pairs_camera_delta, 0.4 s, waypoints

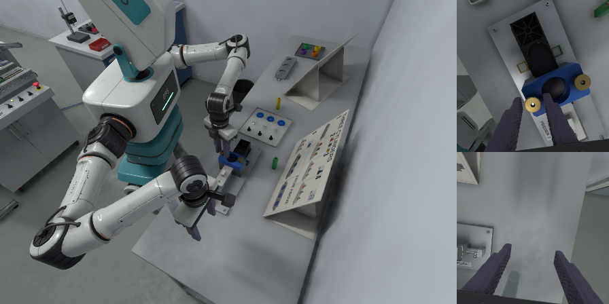R -70 207 691, 4 63 78, -47 70 -54, 72. L -24 2 988, 4 63 78, 72 52 -46, 36. Base. Camera 872, -4 -63 -77

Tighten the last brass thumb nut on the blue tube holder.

R: position x=+0 y=+0 z=+0 rotation rx=+0.1 ry=+0.0 rz=+0.1 | L: position x=+0 y=-1 z=+0 rotation rx=+0.4 ry=+5.2 rz=+6.4 grip=-36 | base forward=+0 left=+0 turn_left=+0.0
